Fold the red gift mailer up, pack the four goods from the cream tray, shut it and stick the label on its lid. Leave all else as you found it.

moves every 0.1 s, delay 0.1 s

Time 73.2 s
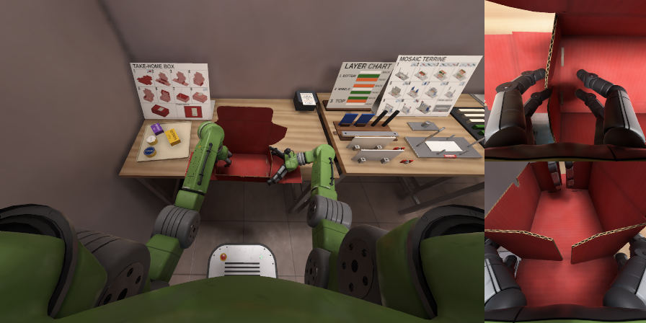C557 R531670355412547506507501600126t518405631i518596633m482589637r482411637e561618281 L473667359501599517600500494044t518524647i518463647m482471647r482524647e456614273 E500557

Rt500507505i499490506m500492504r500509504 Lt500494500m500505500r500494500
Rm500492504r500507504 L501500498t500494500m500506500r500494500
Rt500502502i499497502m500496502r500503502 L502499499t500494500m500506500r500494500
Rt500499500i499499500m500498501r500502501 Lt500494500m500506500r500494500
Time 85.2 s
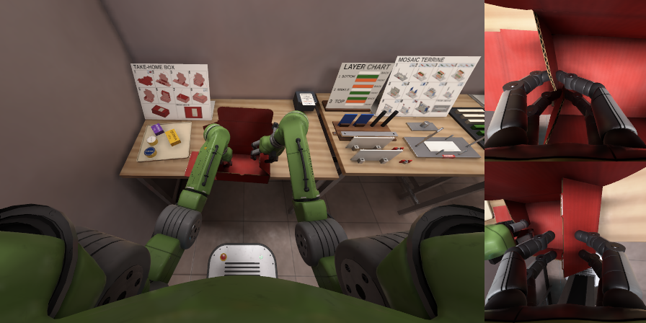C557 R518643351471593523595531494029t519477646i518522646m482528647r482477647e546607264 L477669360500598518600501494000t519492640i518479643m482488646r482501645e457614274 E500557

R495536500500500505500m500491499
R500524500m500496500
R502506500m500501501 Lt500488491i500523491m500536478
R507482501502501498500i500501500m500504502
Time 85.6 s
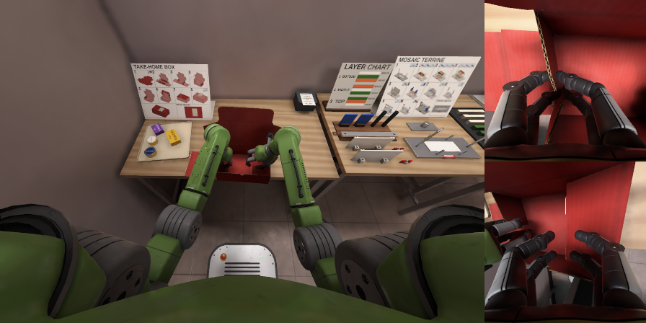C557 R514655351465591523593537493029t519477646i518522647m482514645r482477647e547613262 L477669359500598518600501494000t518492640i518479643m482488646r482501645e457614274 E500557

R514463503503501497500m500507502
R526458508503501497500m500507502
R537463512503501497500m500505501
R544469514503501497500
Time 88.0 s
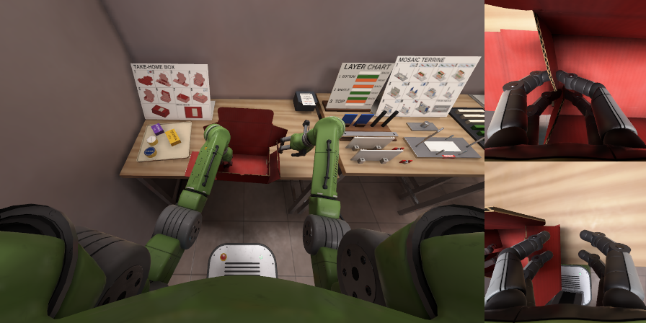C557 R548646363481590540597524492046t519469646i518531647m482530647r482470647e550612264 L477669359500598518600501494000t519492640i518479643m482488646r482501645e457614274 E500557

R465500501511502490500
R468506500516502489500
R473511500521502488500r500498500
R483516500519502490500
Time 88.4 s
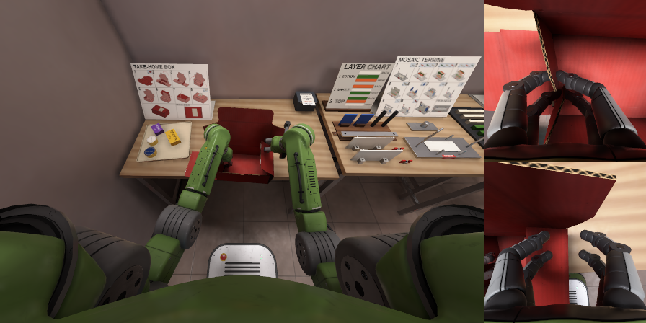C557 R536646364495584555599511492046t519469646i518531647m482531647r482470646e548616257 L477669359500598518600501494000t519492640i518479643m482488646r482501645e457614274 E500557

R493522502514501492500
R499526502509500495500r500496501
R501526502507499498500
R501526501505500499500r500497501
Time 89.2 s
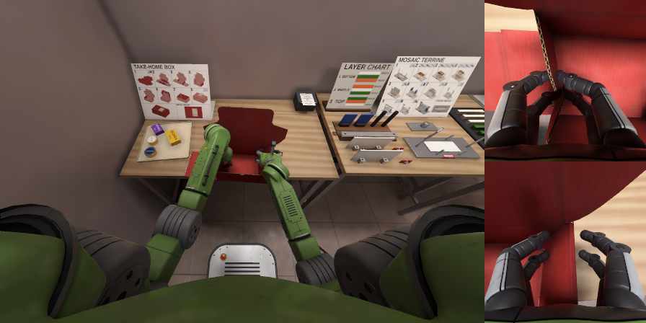C557 R531662366505563577600501492046t519469646i518531647m482531647r482464647e550627244 L477669360501598519600501494000t519492640i518479643m482488646r482501645e457614274 E500557

R502506500501500499500r500505500
Rr500506500
Rr500506499
Rr500506499
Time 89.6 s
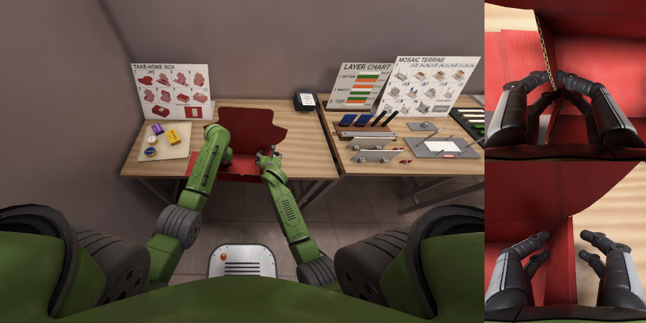C557 R532665366506560580600500492046t519469646i518531647m482531647r482466648e550628243 L477669360501598519600501494000t519492640i518479643m482488646r482501645e457614274 E500557

Rt500502500i500497500m500497500r500503499
Rt500505500i500495500m500495500r500502499
Ri500495500m500495500
Rt500505500i500494500m500495500r500501499
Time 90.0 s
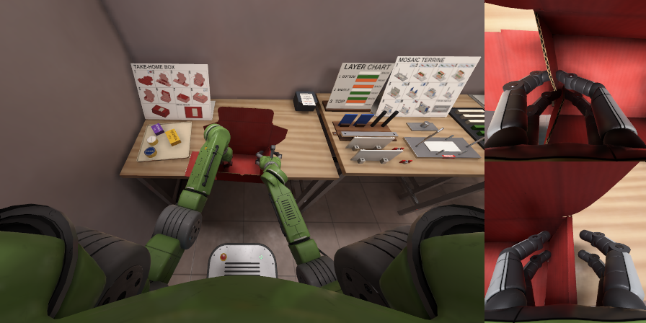C557 R532665366506560580600500492042t519471646i518529647m482529647r482467647e550628243 L477669360501598519600501494000t519492640i518479643m482488646r482501645e457614274 E500557

Rt500505500i500494500m500495500
Ri500494500m500495500r500501500
Rt500504500i500494500m500495500r500501500
Rt500504500i500494500m500495500r500501500
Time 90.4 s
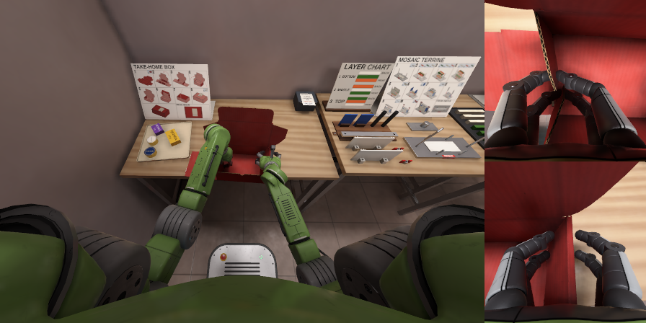C557 R532665366506560579600500492029t519477646i518522647m482523647r482465647e550628243 L477669360500598519600501494000t519492640i518479643m482488646r482501645e457614274 E500557

Rt500504500i500494500m500495500r500501500
Rt500504500i500494500m500495500
Rt500502500i500497500m500495500
Rt500499500i500499499m500495500r500501500
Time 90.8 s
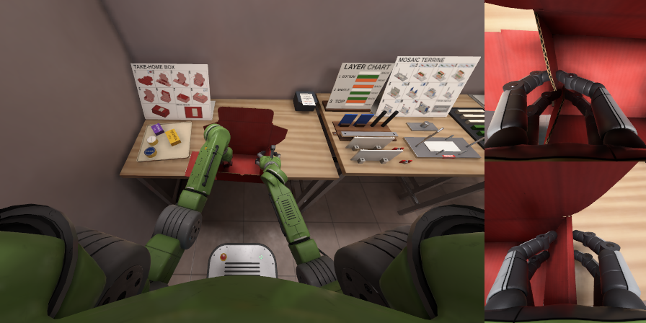C557 R532665366506560579600500492020t519481647i518517647m482517647r482465647e550628243 L477669360500598519600501494000t519492640i518479643m482488646r482501645e457614274 E500557

Rt500501500i500497499m500498500
Rt500511496i500484494m500486494r500516497
Rt500520491i500472486m500474486r500530491
Rt500526487i500464479m500466480r500538486
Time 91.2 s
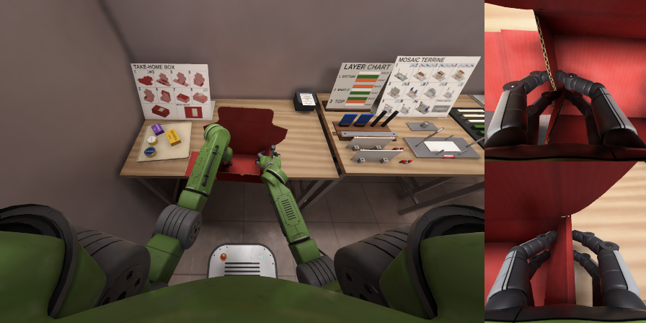C557 R532665366507560579600500492015t519483646i518514647m482514646r482470646e550628243 L477669360500598519600501494000t519492640i518479643m482488646r482501645e457614274 E500557

Rt500521489r500523491
Rt500517491i500473484m500474484r500511496
hold
Rm500475485
Rr500512495
Lt500490493i499517495m499528485r499473481
Lt500496498i500506499m500510496r500490495
Lt500501500i500500501m500500501r500501500
Li500499500m500499500
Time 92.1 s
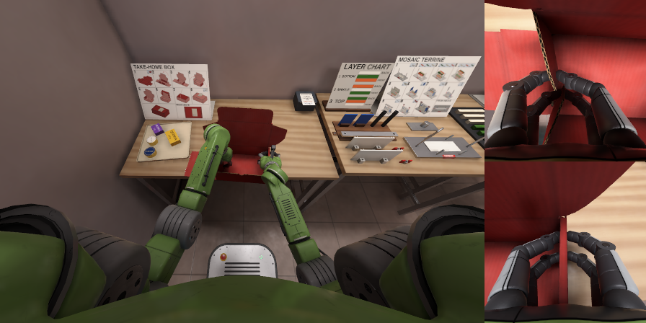C557 R532666366507561579600499492003t518489644i518508644m482508644r482488641e550628243 L477669359500598518600501494000t519492640i518478643m482488646r482501645e457614274 E500557

Lt500502500i500499500m500499500r500502500
Ri500474485r500513494 Lt500503500i500499499m500499499r500502500
R498498500 Lt500510501i500495500m500496499r500508500
Lt499524505i500485502m500489500r500520501
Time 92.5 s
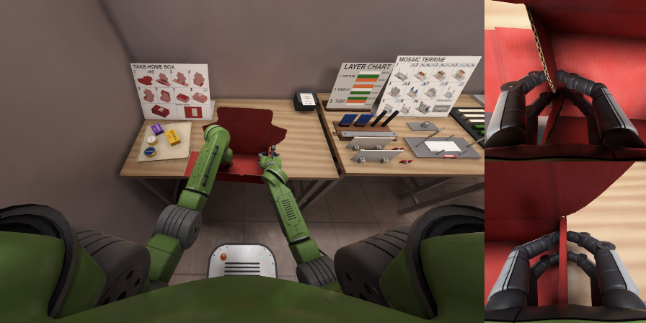C557 R532666366507561579600500492003t518489644i518508644m482508644r482488641e550628242 L477671359501598517600500494002t519494640i518476644m482485647r482504645e457614273 E500557

Lt499524505m500488500r500518501
Lt499518504i500489502m500492500r500513501
Lt500509502m500497500r500505501
hold
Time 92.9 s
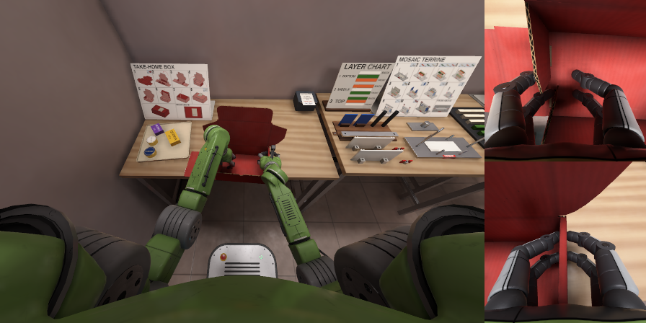C557 R532666366507561579600500492003t518489644i518508644m482508644r482488641e550628242 L477671359501599517600500494041t518519645i518462646m482474646r482521646e457614273 E500557

Lt500502501
Rt500517492i500475486m500476486r500514493
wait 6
L499498499
Rr500515492 L498488499
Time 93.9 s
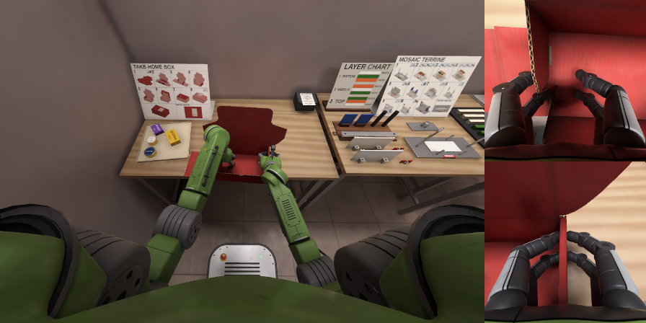C557 R532666366506561579600500492003t518489644i518508644m482508644r482488641e550628242 L477671359501599517600500494046t518523646i518460646m482473646r482523647e457614273 E500557

L497478499
R499499503501498500500 L497472499
R500499505501496500500 L495468497
R500499506501495501500 L494465495e499492500
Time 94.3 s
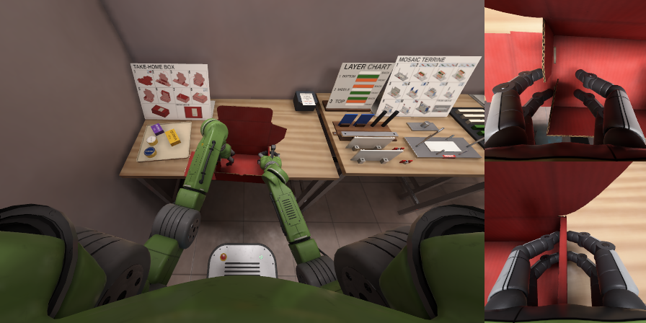C557 R532666367505561579600499494003t518489644i518508644m482508644r482488641e550628243 L476661359501598518600500494046t518523647i518460646m482473646r482523647e457611273 E500557

R500499507501495501500t501511495i499483492m499484492r500508496e499501501 L493465493i500501500e499497501
R501499507500495500500t501510496i499485494m499486494r499507497 L495477495i500503500m500501500
R501499506500495500500 Li500504500m500502500
R501499506500495500500t500513494i499482491m499484492r499512494 Li500505500m500504500
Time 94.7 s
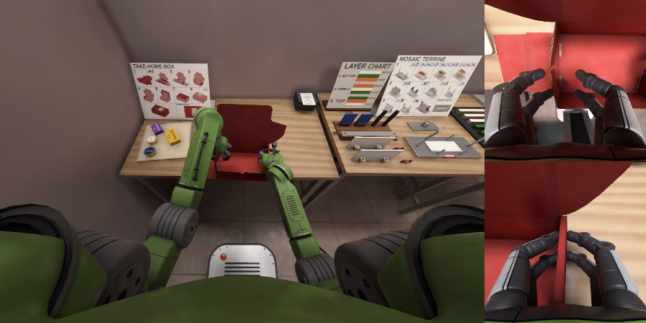C557 R533665370499561580600500502004t519488645i518508645m482507644r482486641e549627244 L474649357501598518600500494045t518523647i518462646m482474646r482523647e456608273 E500557

R502499505500495500500t500512495i499484492m499486493r499511495 Li500505500
R502499500500498500500t500511495i499485493m499488494r500510495 L500499499i500505500
R501500496 Li500505500
R500503496500501500500 Li500505500
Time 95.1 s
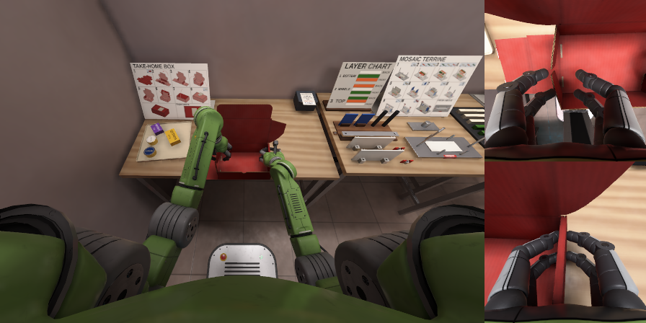C557 R533665371495560579600500506004t519488645i518508645m482507644r482486641e549627245 L474649356501599517600500494040t518523647i518467646m482477646r482523647e456608273 E500557

R500506498 Li500505500
R500510498t500512494i500484492m500486493r500511494 Li500505500
R500512498t500514493i500481490m500483491r500514493 Li500505500
R501513498499500500500t500516492i500477488m500480489r500517491 Li500505500
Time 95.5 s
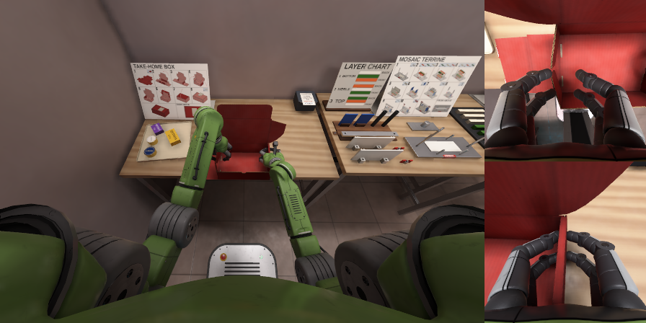C557 R533665372496559580600500506004t519488644i518508645m482507644r482486640e549628246 L474649357501598517600500494034t518523647i518473646m482477646r482523647e456608274 E500557

Rt500517491i500476487m500479488r500518491
Rt499518491i500473483m500476485r500514496
hold
hold
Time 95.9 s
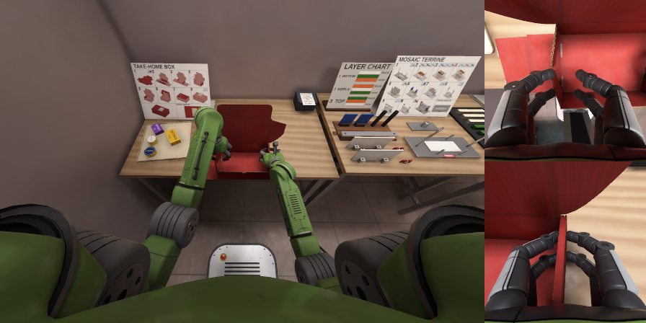C557 R533665372495559581600500506003t519488644i518507644m482506643r482486641e549628246 L474649357501598517600500494030t518523647i518477646m482477646r482523647e456608274 E500557

hold
hold
L500501502
hold
hold
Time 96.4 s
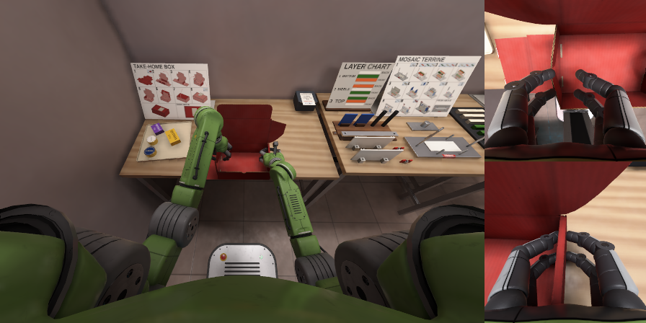C557 R533665372495559581600500506003t519488645i518507644m482506643r482486641e549628246 L474649357501598517600500494030t518523647i518477646m482477646r482523647e456608274 E500557

hold
Rt500509496i500486493m500487494r500507498
R500513498t500500499i500499500m500499500r500501500
R500514498t500499500i500501500m500501500r500499500
R500514498t500499500i500501500m500501500r500499500
R500512498t500498500i500502500m500502500r500499500
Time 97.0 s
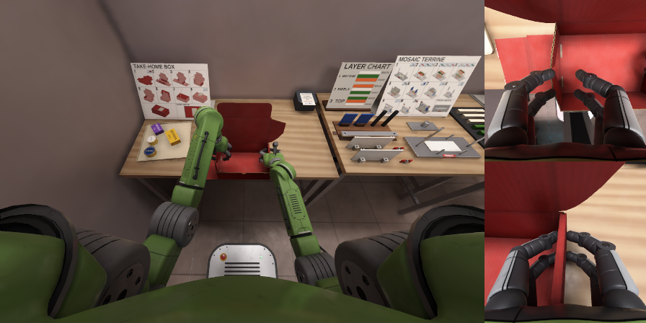C557 R533667372495560580600500506007t519486645i518509645m482508644r482484642e549628246 L474649357501598517600500494030t518523647i518477646m482477646r482523647e456608274 E500557

Rt500498500i500502500m500502500r500498500 L500500500
Rt500491501i500514501m500514501r500489502
R501508499t500491502i500514502m500515502r500485504
R501500499r500483504
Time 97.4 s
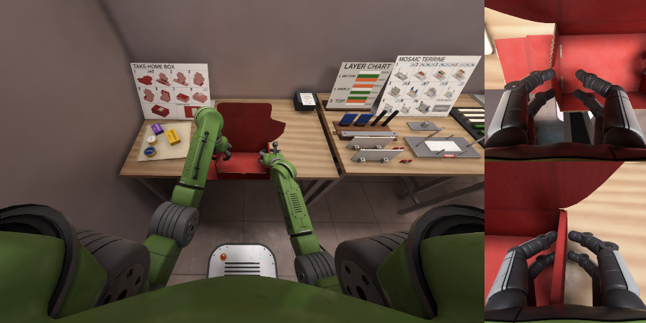C557 R533667371494562578600501507019t519481645i518516645m482514644r482478643e549627247 L474649357501598517600500494030t518523647i518477646m482477646r482523647e456608274 E500557

R500491499503502499500i500506501r500486504
R497488499503506498500m500503501r500491502
R495489498503509497500
R496494497502506498500t500499500r500500501
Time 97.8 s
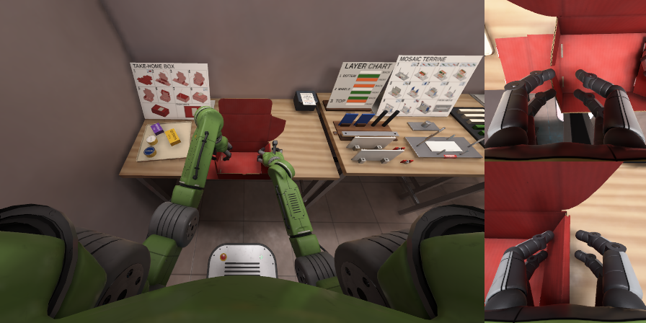C557 R532664371499561579600499502033t519476647i518524647m482524646r482460648e549627245 L474649357501599517600500494030t518523647i518477646m482477646r482523647e456608273 E500557

R499499498m500501500r500503500
R500505499r500505499
R500509499r500506499
R500511499r500506499
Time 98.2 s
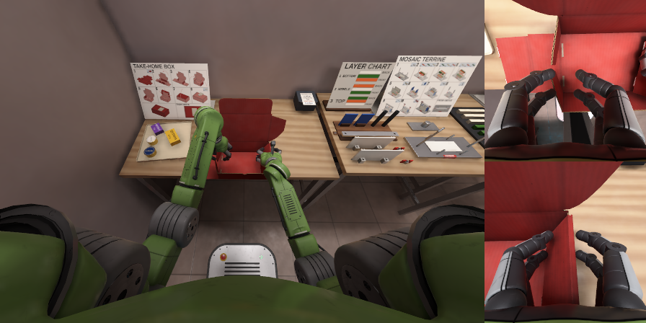C557 R532664370503560580600498498034t519475647i518524647m482525646r482462647e549627246 L474649357501598517600500494030t518523647i518477646m482477646r482523647e456608274 E500557

R500512499r500506499
R501516499r500505499
R502519499r500504499
R502514500
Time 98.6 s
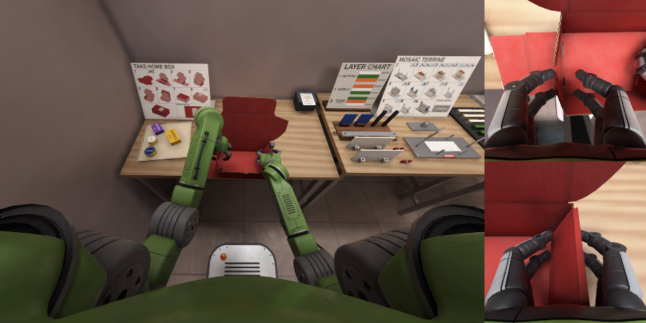C557 R532668371503562579600498498034t519475647i518524647m482525646r482467646e549628247 L474649357501598517600500494030t518523647i518477646m482477646r482523647e457608274 E500557

Rr500501500
hold
hold
R502506499499500501500
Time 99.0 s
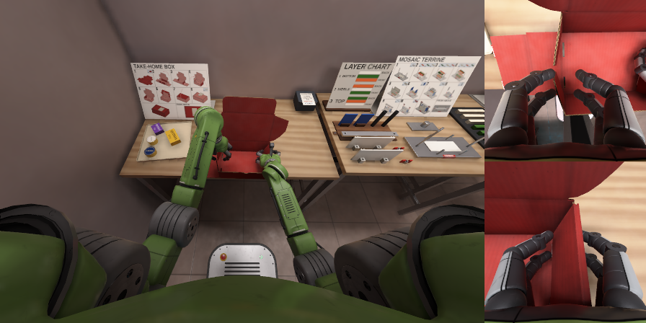C557 R532669371504562578600497498034t519475647i518524647m482525646r482468646e549628248 L474649357501598517600500494030t518523647i518477646m482477646r482523647e457608274 E500557

R501503498494501501500r500501501
R501501498492501501500
R501501497491500500500
R501502496490499500500
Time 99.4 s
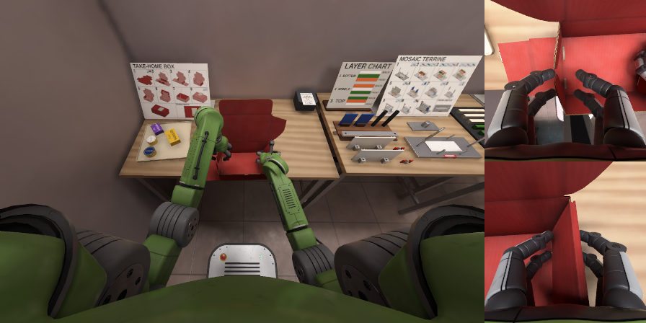C557 R532669370504571571600498496034t519475647i518524647m482525646r482468647e548626249 L474649357501599517600500494030t518523647i518477646m482477646r482523647e456608273 E500557

R500503495489499500500r500501500
R500503494489500499500
R501504495489500499500
R501504495488500500500r500499500
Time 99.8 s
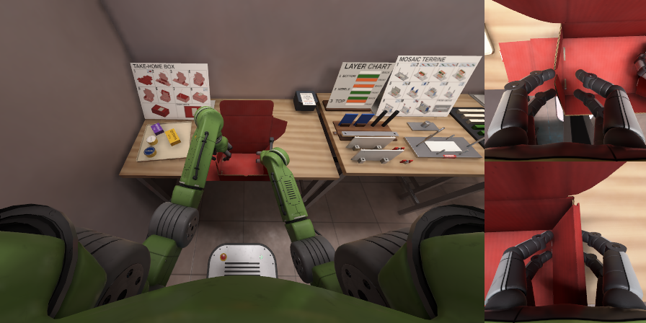C557 R532669368504581559600497497034t519475647i518524647m482525646r482469647e547624255 L474649357501598517600500494030t518523647i518477646m482477646r482523647e456608274 E500557

R501504495488500500500
R501504495488499499500
R501504495488499499500r500498501
R501504495
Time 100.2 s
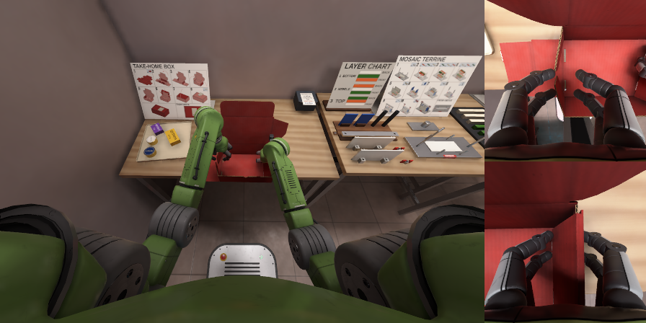C557 R532670367503589545600498498034t519475647i518525647m482525646r482469646e545621262 L474649357501598517600500494030t518523647i518477646m482477646r482523647e456608274 E500557

Rr500498501e499509505
Rr500497501e499510503
Re499507502
Re499506502
